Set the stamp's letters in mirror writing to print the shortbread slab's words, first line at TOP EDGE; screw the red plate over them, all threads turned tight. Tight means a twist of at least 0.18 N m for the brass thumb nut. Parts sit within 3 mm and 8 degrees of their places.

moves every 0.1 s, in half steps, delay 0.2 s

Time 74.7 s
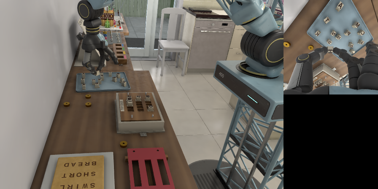C529 R456613501503600508544491589015t500479676i530612667m500517678r470610667e533471449

R578500427500406500500i500499501m500496499r500500501
R579500429501406497500
R577500430501406497500
R576500429499404498500
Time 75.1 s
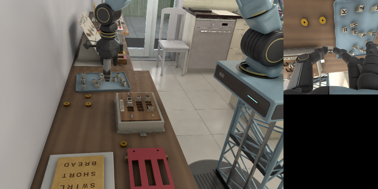C529 R470613487497600509485491599015t500479676i530612667m500517678r470611667e544461450

R577500430499404498500i500501499
R577498430499406498500
R576500429499406498500
R575500431499406498500i500499500
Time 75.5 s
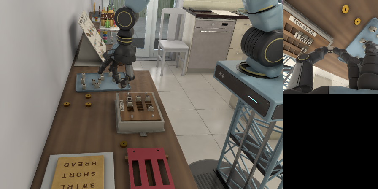C529 R488613471492600505420491560015t500479676i530611667m500517678r470610668e560450455

R571500436499412498500
R559504446499426498500
R545508459499446498500
R525508476499468498500
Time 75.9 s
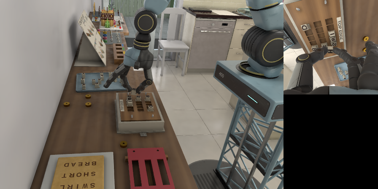C529 R501613458491600501401491507015t500479676i530610668m500517678r470610668e568446459

R508506490
R502504499499498498500
hold
hold
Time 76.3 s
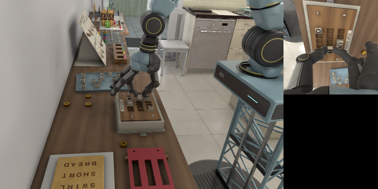C529 R506614454491600499401491487015t500479676i530610668m500517678r470610668e570445460

hold
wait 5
R500508500
R500516500500502500500
R500520500
